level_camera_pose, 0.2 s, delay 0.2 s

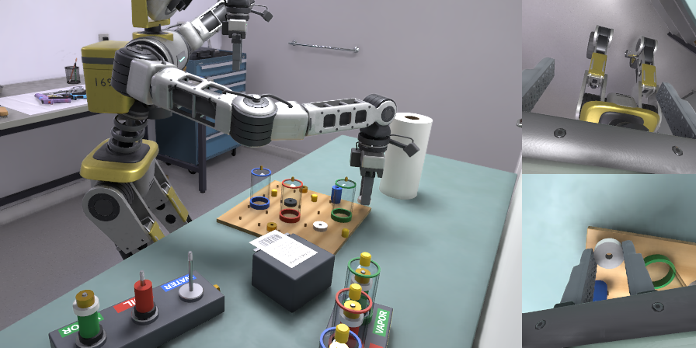R 266 428 893, 1 100 0, -15 0 -99, 29. L -61 188 1259, 0 100 0, 0 0 -100, 110. Base. Camera 476, 2 39 92, 100 -5 0
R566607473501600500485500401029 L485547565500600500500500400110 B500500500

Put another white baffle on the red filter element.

R562585469500600500471500404021
